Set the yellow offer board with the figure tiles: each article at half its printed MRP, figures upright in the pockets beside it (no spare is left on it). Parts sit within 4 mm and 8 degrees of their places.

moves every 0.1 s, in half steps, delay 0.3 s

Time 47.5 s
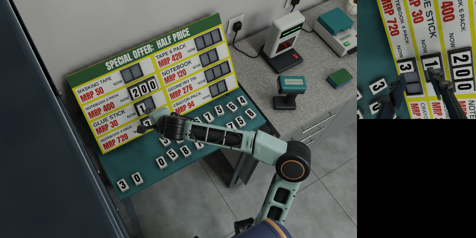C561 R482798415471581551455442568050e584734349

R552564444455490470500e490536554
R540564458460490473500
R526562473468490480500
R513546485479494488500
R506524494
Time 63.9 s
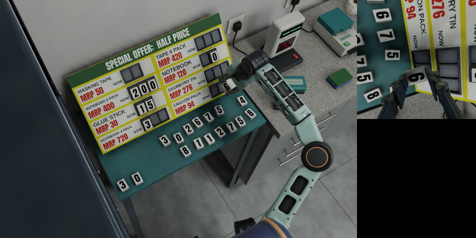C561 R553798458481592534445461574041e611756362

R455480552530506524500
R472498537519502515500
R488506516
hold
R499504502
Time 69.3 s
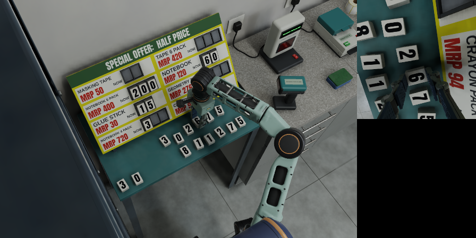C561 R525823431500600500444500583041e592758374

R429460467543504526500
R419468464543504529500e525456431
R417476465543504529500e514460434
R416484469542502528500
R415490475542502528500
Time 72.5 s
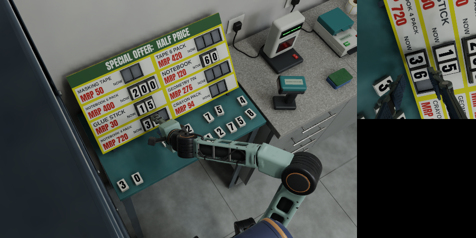C561 R485808413465572560465431563050e587730339

R448524393454500472500e403528563
R448532397456500473500
R456544418460500478500
R470548444469500482500
R484538471481500489500
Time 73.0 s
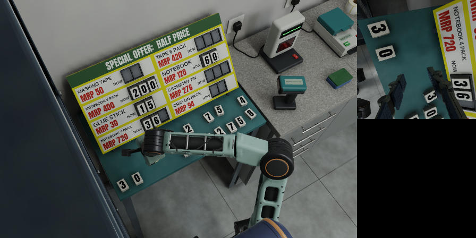C561 R473810384486596524452473584050e569735353

R494522490
hold
hold
hold
hold
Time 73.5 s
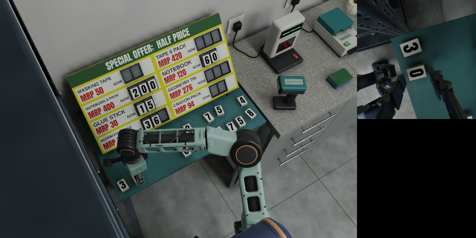C561 R466820370501600500451500587050e553744363

R500510500
R499520502
R499522502
R498518499
R499514497
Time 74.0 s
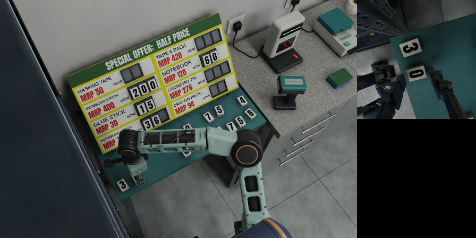C561 R466822370500600500451500587050e553744363

R500508500500500500482
hold
R500502500
hold
hold
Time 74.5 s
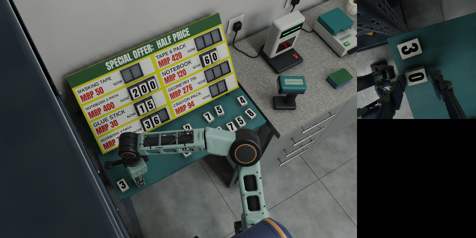C561 R466826370500600500451500587050e553745364

hold
hold
R500480500
R503458504502500501500e508492491
R514444519512500507500e531476478
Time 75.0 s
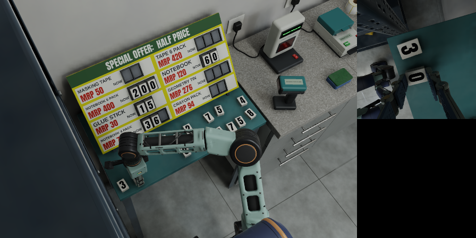C561 R466826370500600500451500587041e553745364

R528446541523500513500
R544454561530500517500
R554462579535500520500
R557472587535500520500e590468442
R558478590538500519500e586482449
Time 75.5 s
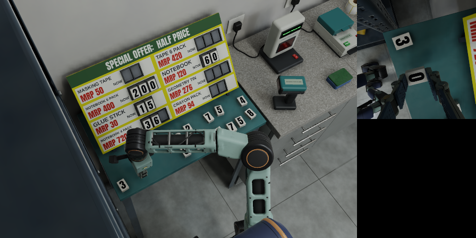C561 R470814377493599512451486586041e560739359

R556484596538500519500
R555488595537500521500
R553494598537502521500
R549498596537502521500
R531508584533500519500
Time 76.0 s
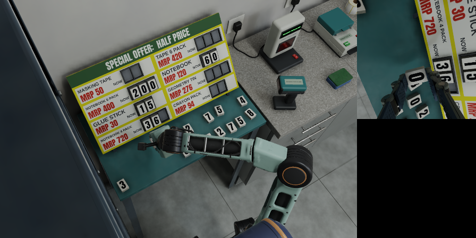C561 R486808401475586544457449575041e583732344

R518518570528500516500e479482468
R505518544516500509500e472486484
R499510518e481492496
R497504505e490498501
Re496500500
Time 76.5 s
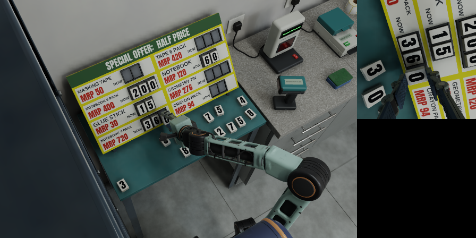C561 R495810423462565566467424556041e590730334

hold
hold
R498504508
R495510513497498501500
R493514512
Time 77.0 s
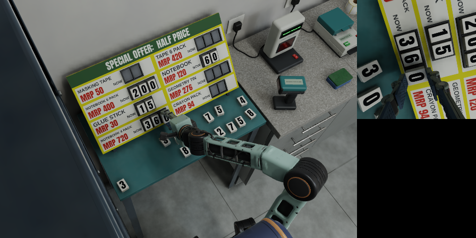C561 R494811424462564567468423556041e588729334

R494512510
R494506506
R498504503500500500510
R501502503500500500509
hold
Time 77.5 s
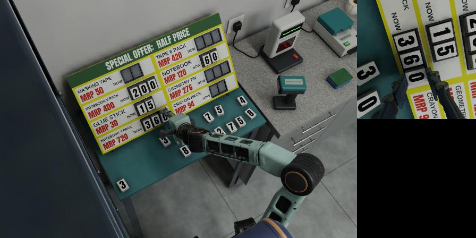C561 R493813427461565566467424556041e587730338

R499500502
hold
hold
hold
hold
hold
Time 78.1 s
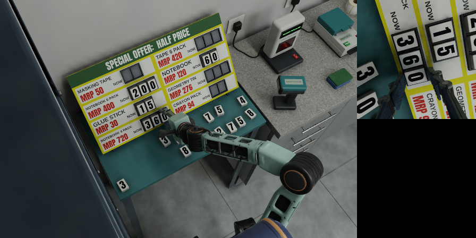C561 R493814428461565566467424556050e586730339

R507490488
R515478477498500499500
R530474471486502492500
R541480468471504486500
R556490462460506482500
R566500457454506479500
R569512458453504478500
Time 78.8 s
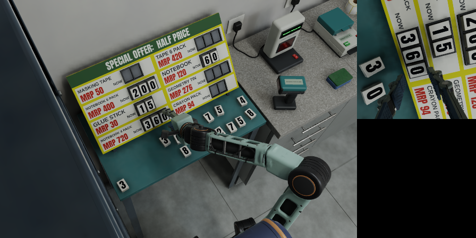C561 R497809423465571562466429562050e591730336

R570518461451506477500
R568526465450508474500
R564532467453506474500
R551538474460506478500
R537542484468506480500
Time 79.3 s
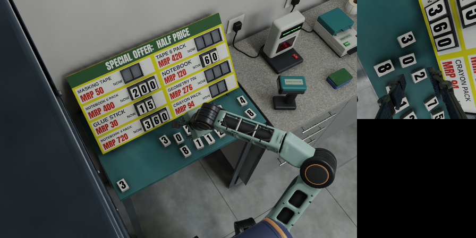C561 R515811412484595528460468586050e602739346

R518534492480504487500
R505520498
hold
R500502500
hold
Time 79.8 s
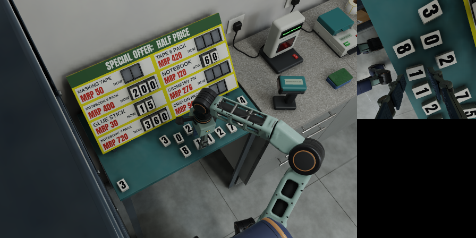C561 R525820407500600500461500592050e597743356

hold
R500510500e504508509
R500520500
R500522500
R500520500
R500514500
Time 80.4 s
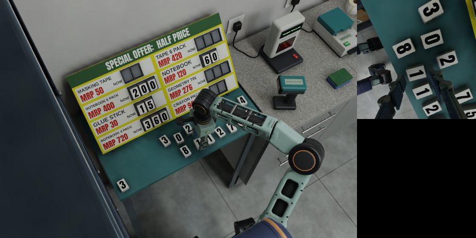C561 R525821407500600500462500592050e597744357

R500506500500500500482
R500502500
R500502500
R500502500
hold
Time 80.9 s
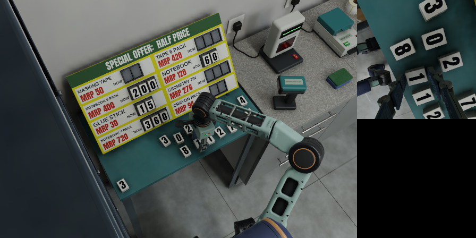C561 R525826407500600500461500592050e598745358

hold
hold
hold
R500480500
R501458503502500501500
R508442518512498507500
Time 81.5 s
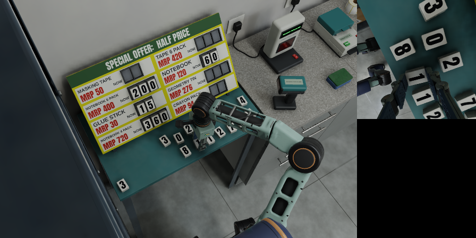C561 R525826407500600500461500592041e598745358

R519438540523496513500
R528438564530496517500e547496462
R532444582533494519500e553508470
R535448593538494519500e554514473
R536452596539496520500
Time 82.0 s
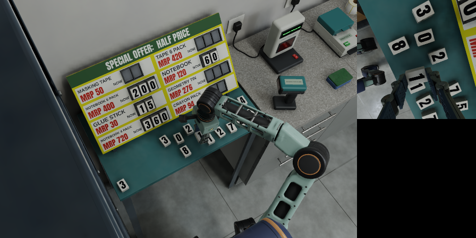C561 R527814412495599509460489591041e601742352

R535458597539496520500
R534462604539494520500
R530468606540494518500
R526476604540496518500
R519490593537498516500e534538512
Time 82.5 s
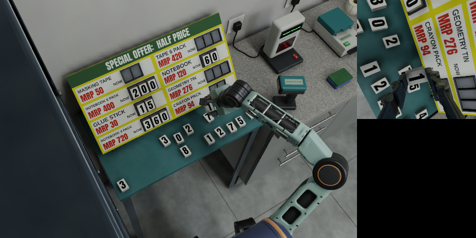C561 R536802433479590538461457581041e615746346

R508504576529498514500
R496512548517498507500
R493510521
R497506505
hold
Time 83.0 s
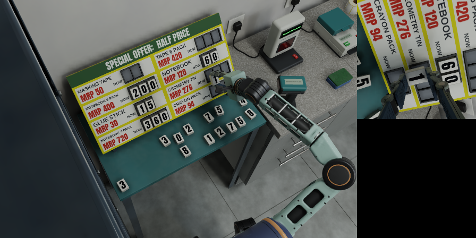C561 R543795460464568564467427560041e624756349

R498502499
hold
hold
hold
R496506507
